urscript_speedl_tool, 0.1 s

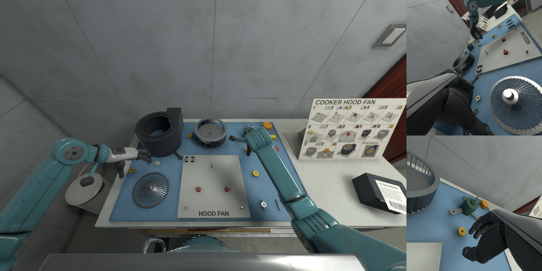R 226 535 373, -1 100 0, 59 1 81, 30, tips 15 25 125, 24 70 125, 6 70 125. L -274 501 267, 0 100 0, -78 0 -62, 96, tips 15 12 123, 21 -106 124, 4 -106 125. Base. Head 0 49. Camera 1405, 0 75 66, 100 0 0

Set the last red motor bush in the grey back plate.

speedl(in_tool([-0.056, 0.257, 0.036, 0.03, 0.01, 1.02]), a=5) # right
rq_move(175) # right
set_thumb([0.000, 0.000, 0.000]) # right
set_index([0.000, 0.000, 0.000]) # right
set_middle([0.000, 0.000, 0.000]) # right
speedl(in_tool([0.000, 0.000, 0.000, 0.00, 0.00, 0.00]), a=5) # left
rq_move(0) # left
set_thumb([0.000, 0.000, 0.000]) # left
set_index([0.000, 0.000, 0.000]) # left
set_middle([0.000, 0.000, 0.000]) # left
set_base([0.000, 0.000, 0.00])
set_head([0.00, 0.00])
